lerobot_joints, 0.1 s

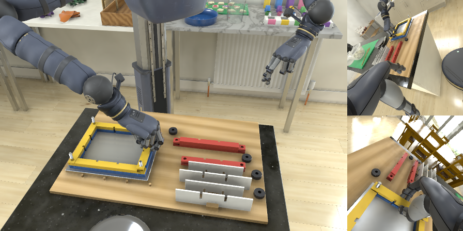R joints 20 81 -56 114 -98 26 157, 397 -312 61, 0 3 -100, 69 72 2, 14, tips 14 31 124, 23 60 125, 6 60 125, -10 42 56, -20 38 54. L joints 57 58 -70 107 101 -63 -55, 440 180 146, 0 0 -100, 5 100 0, 96, tips 15 12 123, 24 -105 124, 6 -106 125, -10 -40 67, -21 -39 60. Torso joints 875. Base. Camera 930 -574 635, -65 43 -62, 56 83 -2
{"right_j1.pos": 20.1, "right_j2.pos": 80.7, "right_j3.pos": -55.6, "right_j4.pos": 113.7, "right_j5.pos": -97.6, "right_j6.pos": 25.7, "right_j7.pos": 157.0, "right_grip.pos": 15, "right_thumb_x.pos": 14.1, "right_thumb_y.pos": 31.2, "right_thumb_z.pos": 123.7, "right_index_x.pos": 23.1, "right_index_y.pos": 60.3, "right_index_z.pos": 125.1, "right_middle_x.pos": 5.6, "right_middle_y.pos": 60.4, "right_middle_z.pos": 124.8, "right_ring_x.pos": -9.9, "right_ring_y.pos": 42.3, "right_ring_z.pos": 56.5, "right_little_x.pos": -20.1, "right_little_y.pos": 37.8, "right_little_z.pos": 54.1, "left_j1.pos": 56.8, "left_j2.pos": 57.9, "left_j3.pos": -70.0, "left_j4.pos": 106.9, "left_j5.pos": 100.6, "left_j6.pos": -62.8, "left_j7.pos": -54.6, "left_grip.pos": 100, "left_thumb_x.pos": 15.1, "left_thumb_y.pos": 12.3, "left_thumb_z.pos": 123.0, "left_index_x.pos": 24.0, "left_index_y.pos": -105.5, "left_index_z.pos": 124.3, "left_middle_x.pos": 6.0, "left_middle_y.pos": -106.2, "left_middle_z.pos": 125.3, "left_ring_x.pos": -10.4, "left_ring_y.pos": -40.0, "left_ring_z.pos": 66.6, "left_little_x.pos": -21.2, "left_little_y.pos": -38.6, "left_little_z.pos": 60.1, "t1.pos": 874.8, "forward.pos": 0.0, "left.pos": 0.0, "turn_left.pos": 0.0}

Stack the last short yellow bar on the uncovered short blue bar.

{"right_j1.pos": 20.0, "right_j2.pos": 80.5, "right_j3.pos": -55.6, "right_j4.pos": 113.7, "right_j5.pos": -97.9, "right_j6.pos": 25.7, "right_j7.pos": 157.4, "right_grip.pos": 0, "right_thumb_x.pos": 16.8, "right_thumb_y.pos": 57.3, "right_thumb_z.pos": 113.7, "right_index_x.pos": 21.2, "right_index_y.pos": 46.8, "right_index_z.pos": 120.1, "right_middle_x.pos": 5.2, "right_middle_y.pos": 47.7, "right_middle_z.pos": 118.9, "right_ring_x.pos": -10.5, "right_ring_y.pos": 41.8, "right_ring_z.pos": 56.7, "right_little_x.pos": -19.3, "right_little_y.pos": 37.8, "right_little_z.pos": 54.5, "left_j1.pos": 56.8, "left_j2.pos": 57.9, "left_j3.pos": -70.0, "left_j4.pos": 106.9, "left_j5.pos": 100.6, "left_j6.pos": -62.8, "left_j7.pos": -54.6, "left_grip.pos": 100, "left_thumb_x.pos": 15.1, "left_thumb_y.pos": 12.0, "left_thumb_z.pos": 123.1, "left_index_x.pos": 23.6, "left_index_y.pos": -105.6, "left_index_z.pos": 124.3, "left_middle_x.pos": 5.5, "left_middle_y.pos": -106.2, "left_middle_z.pos": 125.3, "left_ring_x.pos": -10.4, "left_ring_y.pos": -40.0, "left_ring_z.pos": 66.8, "left_little_x.pos": -20.8, "left_little_y.pos": -38.6, "left_little_z.pos": 59.9, "t1.pos": 874.8, "forward.pos": 0.0, "left.pos": 0.0, "turn_left.pos": 0.0}
